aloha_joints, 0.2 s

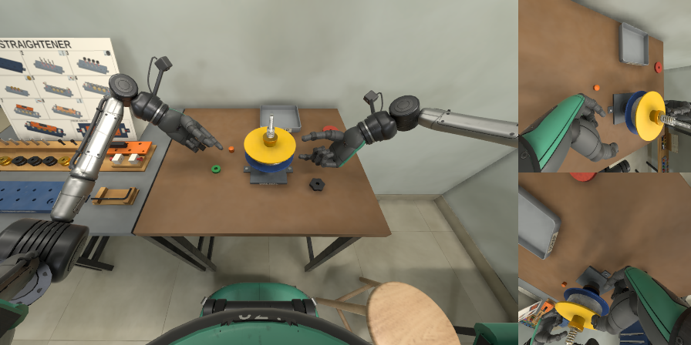R joints 99 64 -108 100 138 -52 100, 486 -124 916, 0 100 -7, 0 -7 -100, 35, tips 15 12 124, 15 81 125, 6 44 74, -10 40 66, -21 39 60. L joints 42 31 -17 90 84 -99 64, 487 120 929, -53 -80 -29, -61 12 79, 36, tips 15 -12 125, 15 -81 125, 6 -44 74, -10 -40 66, -21 -39 60. Torso joints 226. Base. Head 0 45. Camera 143 0 1268, 60 0 -80, 0 -100 0
[0.735, 0.545, -0.301, 1.574, 1.467, -1.730, 1.125, 0.38, 0.015, -0.012, 0.125, 0.015, -0.081, 0.125, 0.006, -0.044, 0.074, -0.010, -0.040, 0.066, -0.021, -0.039, 0.060, 1.722, 1.125, -1.886, 1.751, 2.412, -0.902, 1.753, 0.36, 0.015, 0.012, 0.124, 0.015, 0.081, 0.125, 0.006, 0.044, 0.074, -0.010, 0.040, 0.066, -0.021, 0.039, 0.060, 0.226, 0.000, 0.000, 0.000, 0.002, 0.786]

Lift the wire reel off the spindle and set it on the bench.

[0.670, 0.554, -0.250, 1.658, 1.482, -1.716, 1.535, 0.37, 0.015, -0.012, 0.125, 0.015, -0.081, 0.125, 0.006, -0.043, 0.074, -0.010, -0.040, 0.066, -0.021, -0.039, 0.060, 1.722, 1.126, -1.886, 1.751, 2.412, -0.902, 1.753, 0.36, 0.014, 0.012, 0.124, 0.015, 0.081, 0.125, 0.007, 0.044, 0.074, -0.011, 0.040, 0.066, -0.021, 0.039, 0.059, 0.226, 0.000, 0.000, 0.000, 0.001, 0.784]
